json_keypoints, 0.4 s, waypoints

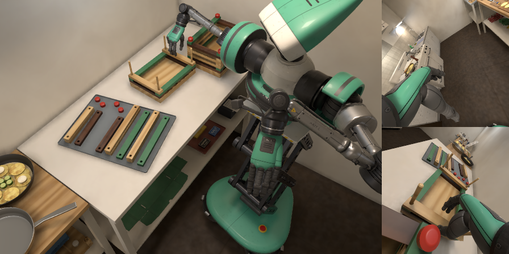R -65 -711 114, 0 0 -100, 99 17 0, 39, tips 15 20 125, 23 74 126, 7 74 125, -10 42 61, -21 38 58. L 409 198 451, 0 1 -100, -87 -50 0, 96, tips 15 12 123, 21 -106 124, 4 -106 125, -13 -107 122, -28 -104 102. Base. Camera 851 445 1244, -41 -48 -77, -74 67 -3
{"right": {"points": [-65.5, -710.8, 234.5, -94.7, -715.9, 114.4, -36.1, -706.0, 114.5], "thumb": [15.0, 19.8, 124.7], "index": [23.4, 74.5, 126.0], "middle": [6.8, 74.1, 125.4], "ring": [-9.9, 41.6, 60.9], "little": [-21.0, 38.3, 58.0]}, "left": {"points": [409.2, 196.5, 570.5, 358.7, 169.1, 450.3, 459.4, 226.7, 450.8], "thumb": [15.1, 12.0, 123.1], "index": [21.1, -105.7, 124.2], "middle": [4.0, -106.3, 125.3], "ring": [-12.5, -106.9, 121.6], "little": [-28.1, -104.4, 102.2]}, "base": [0.0, 0.0, 0.000]}

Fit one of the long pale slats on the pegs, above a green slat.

{"right": {"points": [-4.6, -675.2, 288.6, -34.2, -680.0, 168.6, 25.1, -670.1, 168.7], "thumb": [15.1, 19.4, 124.7], "index": [23.3, 74.7, 125.9], "middle": [6.7, 74.4, 125.3], "ring": [-9.9, 40.6, 66.3], "little": [-20.9, 38.3, 58.8]}, "left": {"points": [409.6, 197.7, 570.3, 358.8, 169.9, 450.3, 459.8, 227.0, 450.4]}, "base": [-0.1, 0.0, 0.000]}
